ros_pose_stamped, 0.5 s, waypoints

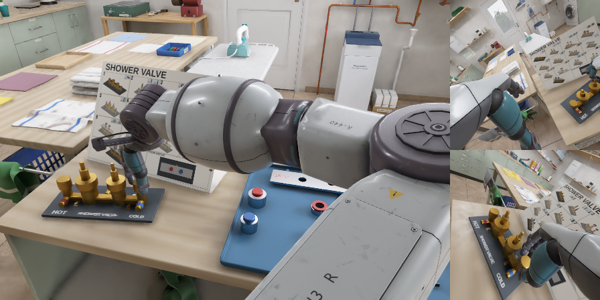R 751 3 74, 1 0 -100, 77 64 0, 30, tips 21 33 153, 34 83 155, 9 83 154. L 674 348 314, 0 0 -100, -100 0 0, 119, tips 21 14 152, 30 -130 154, 6 -130 154. Camera 165 -341 547, 84 19 -51, 22 -98 -1
right_pose: {position: {x: 0.7509, y: 0.0031, z: 0.0740}, orientation: {x: 0.422, y: 0.907, z: 0.000, w: 0.004}}
right_gripper: {position: 0.0302}
right_thumb: {thumb_x: 0.0210, thumb_y: 0.0326, thumb_z: 0.1527}
right_index: {index_x: 0.0339, index_y: 0.0833, index_z: 0.1547}
right_middle: {middle_x: 0.0091, middle_y: 0.0831, middle_z: 0.1540}
left_pose: {position: {x: 0.6739, y: 0.3483, z: 0.3142}, orientation: {x: 0.707, y: -0.707, z: 0.000, w: 0.000}}
left_gripper: {position: 0.1190}
left_thumb: {thumb_x: 0.0215, thumb_y: 0.0137, thumb_z: 0.1519}
left_index: {index_x: 0.0299, index_y: -0.1296, index_z: 0.1536}
left_middle: {middle_x: 0.0058, middle_y: -0.1301, middle_z: 0.1545}

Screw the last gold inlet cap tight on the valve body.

right_pose: {position: {x: 0.7504, y: 0.0026, z: 0.0743}, orientation: {x: 0.426, y: 0.905, z: 0.001, w: 0.002}}
right_gripper: {position: 0.0215}
right_thumb: {thumb_x: 0.0209, thumb_y: 0.0365, thumb_z: 0.1537}
right_index: {index_x: 0.0338, index_y: 0.0783, index_z: 0.1547}
right_middle: {middle_x: 0.0091, middle_y: 0.0780, middle_z: 0.1543}
left_pose: {position: {x: 0.6734, y: 0.3486, z: 0.3145}, orientation: {x: 0.707, y: -0.707, z: 0.000, w: 0.000}}
